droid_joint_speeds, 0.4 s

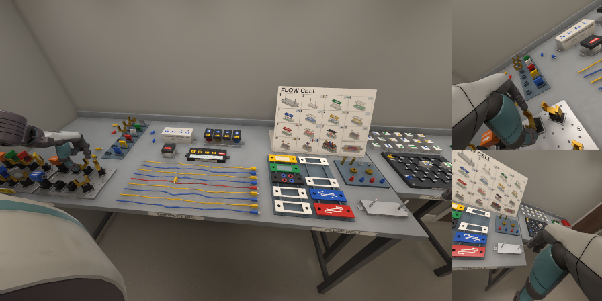R joints 77 54 -36 131 -128 100 -127, 629 -230 222, 0 0 -100, 100 0 0, 119, tips 21 -14 152, 30 130 154, 6 130 155. L joints 53 130 -84 113 35 -3 87, 277 812 77, -1 0 -100, -83 -56 1, 28, tips 21 -24 153, 22 -90 155, 9 -54 85. Torso joints 454. Base. Head 36 40. Camera 198 50 560, 62 45 -64, 59 -81 0

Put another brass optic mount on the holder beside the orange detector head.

[0.00, -0.01, -0.01, -0.01, 0.00, 0.00, 0.00, 0.00, 0.000, 0.000, 0.000, 0.000, 0.000, 0.000, 0.000, 0.000, 0.000, -0.27, 0.04, 0.27, -0.01, 0.28, -0.18, 0.22, 0.75, 0.000, 0.004, 0.000, 0.000, -0.001, -0.002, -0.002, -0.002, 0.010, 0.000, 0.000, 0.000, 0.000, 0.00, 0.00]
